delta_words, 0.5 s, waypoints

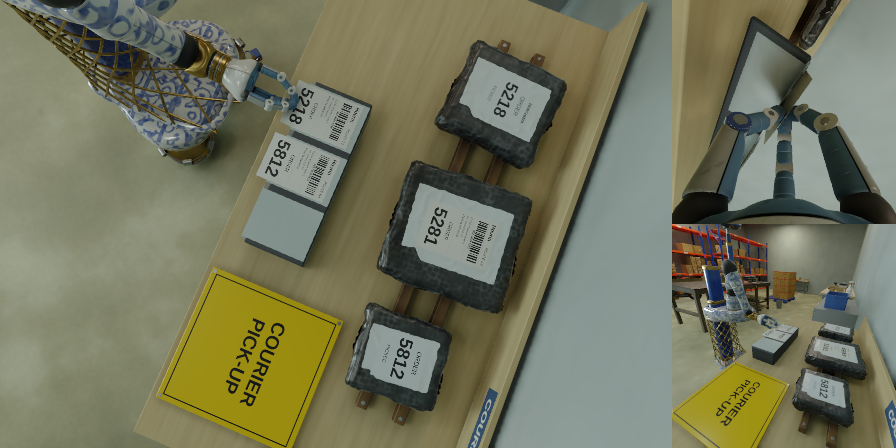R -83 1040 393, 91 16 -38, 15 -99 -6, 0, tips 0 -7 146, 5 3 146, -4 3 146. Base. Camera 1962, 1 99 12, 100 -1 0

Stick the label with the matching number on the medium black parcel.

R right 4 up 17 near 2 tipnear 1 tipright 2 open 42t500528478i466480466m533480465 B500500500
